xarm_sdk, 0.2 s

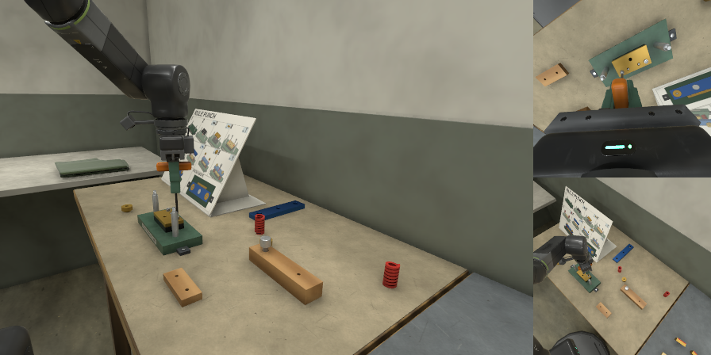R 405 360 126, 0 0 -100, 13 99 0, 16. Base. Camera 330 -331 342, 38 88 -28, 92 -39 2
arm.set_servo_cartesian([404.6, 360.3, 126.0, 179.9, 0.2, 172.6])
arm.set_gripper_position(125)
base.move(0.0, 0.0, 0.0)

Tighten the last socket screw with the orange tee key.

arm.set_servo_cartesian([404.0, 361.2, 126.3, 180.1, 0.1, 172.7])
arm.set_gripper_position(0)
base.move(0.0, -0.1, 0.0)
